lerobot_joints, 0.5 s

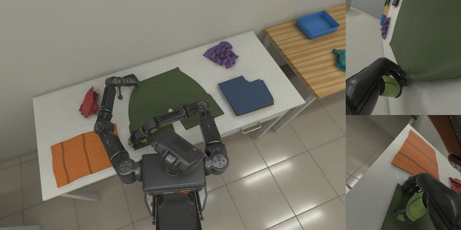R joints 85 -2 -90 106 81 -55 8, 245 195 816, -2 -1 -100, -20 98 0, 52, tips 15 13 124, 21 80 125, 4 80 125, -13 81 122, -28 83 109. L joints 73 31 -58 49 97 -62 -83, 691 224 818, 44 0 -90, -16 98 -8, 0, tips 16 -53 118, 22 -62 126, 5 -50 122, -12 -52 122, -28 -53 109. Torso joints 277. Base. Camera -168 -2 2066, 43 -2 -90, -9 -100 -2
{"right_j1.pos": 84.7, "right_j2.pos": -1.9, "right_j3.pos": -90.2, "right_j4.pos": 106.3, "right_j5.pos": 81.2, "right_j6.pos": -54.8, "right_j7.pos": 8.0, "right_grip.pos": 54, "right_thumb_x.pos": 14.9, "right_thumb_y.pos": 13.1, "right_thumb_z.pos": 124.2, "right_index_x.pos": 21.1, "right_index_y.pos": 80.0, "right_index_z.pos": 125.0, "right_middle_x.pos": 3.7, "right_middle_y.pos": 80.5, "right_middle_z.pos": 125.0, "right_ring_x.pos": -12.8, "right_ring_y.pos": 80.6, "right_ring_z.pos": 121.5, "right_little_x.pos": -27.7, "right_little_y.pos": 83.0, "right_little_z.pos": 109.4, "left_j1.pos": 73.1, "left_j2.pos": 31.5, "left_j3.pos": -57.6, "left_j4.pos": 48.9, "left_j5.pos": 97.4, "left_j6.pos": -61.8, "left_j7.pos": -83.5, "left_grip.pos": 0, "left_thumb_x.pos": 16.3, "left_thumb_y.pos": -53.2, "left_thumb_z.pos": 117.6, "left_index_x.pos": 22.1, "left_index_y.pos": -62.2, "left_index_z.pos": 126.1, "left_middle_x.pos": 4.8, "left_middle_y.pos": -49.7, "left_middle_z.pos": 121.5, "left_ring_x.pos": -12.4, "left_ring_y.pos": -51.6, "left_ring_z.pos": 121.8, "left_little_x.pos": -28.1, "left_little_y.pos": -53.4, "left_little_z.pos": 109.0, "t1.pos": 277.0, "forward.pos": 0.0, "left.pos": 0.0, "turn_left.pos": 0.0}

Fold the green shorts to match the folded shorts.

{"right_j1.pos": 84.5, "right_j2.pos": -1.4, "right_j3.pos": -90.6, "right_j4.pos": 106.6, "right_j5.pos": 81.1, "right_j6.pos": -54.9, "right_j7.pos": 7.9, "right_grip.pos": 0, "right_thumb_x.pos": 18.4, "right_thumb_y.pos": 56.9, "right_thumb_z.pos": 111.3, "right_index_x.pos": 20.7, "right_index_y.pos": 53.2, "right_index_z.pos": 119.7, "right_middle_x.pos": 4.8, "right_middle_y.pos": 63.0, "right_middle_z.pos": 122.3, "right_ring_x.pos": -12.8, "right_ring_y.pos": 68.1, "right_ring_z.pos": 121.5, "right_little_x.pos": -27.8, "right_little_y.pos": 70.3, "right_little_z.pos": 109.4, "left_j1.pos": 73.1, "left_j2.pos": 31.4, "left_j3.pos": -57.6, "left_j4.pos": 48.8, "left_j5.pos": 97.3, "left_j6.pos": -61.9, "left_j7.pos": -83.5, "left_grip.pos": 0, "left_thumb_x.pos": 20.1, "left_thumb_y.pos": -74.3, "left_thumb_z.pos": 103.9, "left_index_x.pos": 19.6, "left_index_y.pos": -35.0, "left_index_z.pos": 113.9, "left_middle_x.pos": 5.0, "left_middle_y.pos": -46.1, "left_middle_z.pos": 119.7, "left_ring_x.pos": -12.4, "left_ring_y.pos": -51.5, "left_ring_z.pos": 121.8, "left_little_x.pos": -28.0, "left_little_y.pos": -53.3, "left_little_z.pos": 109.0, "t1.pos": 276.8, "forward.pos": -0.1, "left.pos": 0.1, "turn_left.pos": 0.0}
